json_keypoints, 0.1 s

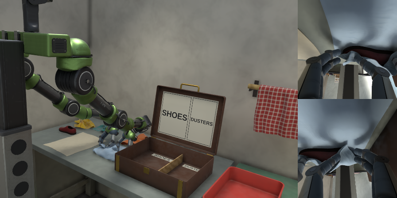R 555 -77 824, -63 0 -78, 0 -100 0, 32, tips 0 -25 146, 12 24 146, -12 24 147. L 549 69 824, -63 0 -78, 0 -100 0, 32, tips 0 26 145, 12 -24 147, -12 -24 147. Base. Camera -603 -1075 1532, 80 56 -23, 58 -81 5
{"right": {"points": [630.8, -77.5, 917.1, 555.2, -51.0, 824.0, 555.1, -103.3, 823.9], "thumb": [0.0, -25.4, 145.5], "index": [11.5, 24.3, 146.3], "middle": [-11.5, 23.6, 146.6]}, "left": {"points": [624.4, 69.1, 916.8, 548.7, 42.8, 823.7, 548.6, 95.2, 823.7], "thumb": [0.0, 25.5, 145.2], "index": [11.5, -24.0, 146.6], "middle": [-11.5, -24.0, 146.8]}, "base": [0.0, 0.0, 0.000]}

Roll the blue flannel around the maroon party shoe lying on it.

{"right": {"points": [631.8, -77.5, 939.0, 568.6, -51.7, 837.0, 568.5, -103.8, 837.2], "thumb": [0.0, -25.7, 145.7], "index": [11.5, 25.2, 146.7], "middle": [-11.5, 23.9, 146.9]}, "left": {"points": [626.3, 70.2, 939.3, 563.0, 43.4, 837.5, 562.9, 95.9, 837.3], "index": [11.5, -24.1, 146.6], "middle": [-11.5, -23.6, 146.7]}}
